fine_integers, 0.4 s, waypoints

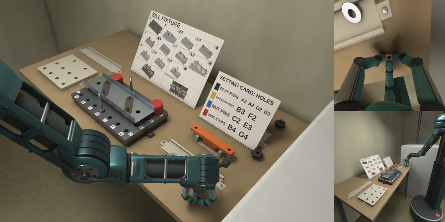R 251 -424 15, 0 0 -100, -100 -7 0, 9, tips 0 -17 152, 15 8 152, -4 2 151. Base. Camera -233 -387 776, 75 9 -66, 13 -99 1
25064,-42415,1465,22974,-21399,-30,924,0,-1739,15164,1452,838,15163,-399,230,15063,0,0,0

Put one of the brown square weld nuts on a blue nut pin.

27569,-40550,4811,23325,-20967,-449,0,0,-1437,15065,1052,638,14963,-198,130,14963,-1,0,-4
